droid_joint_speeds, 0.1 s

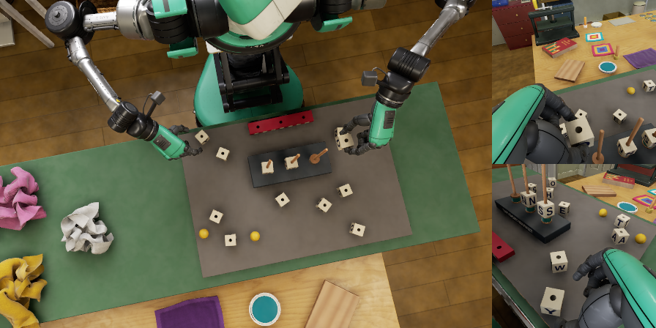R joints 137 114 -120 139 -74 59 -172, 365 -234 866, -20 45 -87, 91 40 0, 38, tips 15 10 124, 15 83 125, 6 44 74, -10 41 66, -21 39 59. L joints 145 77 -101 127 -84 62 -112, 483 158 1041, 3 -50 -86, -100 -4 -1, 16, tips 15 -24 124, 15 -65 125, 7 -45 63, -10 -43 56, -22 -42 51. Torso joints 140. Base. Camera 602 -119 1865, -13 3 -99, 19 98 0

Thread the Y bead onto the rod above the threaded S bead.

[-0.08, 0.05, -0.13, 0.06, 0.01, -0.15, -0.15, 0.67, 0.000, 0.020, 0.000, 0.000, -0.020, 0.000, 0.000, 0.000, 0.000, 0.000, 0.000, 0.000, 0.000, 0.000, 0.000, -0.06, -0.09, 0.01, 0.04, -0.05, -0.10, 0.18, 0.99, 0.000, 0.000, 0.000, 0.000, 0.000, 0.000, 0.000, 0.000, 0.000, 0.000, 0.000, 0.000, 0.000, 0.000, 0.000, 0.000, 0.000, 0.000, 0.00]
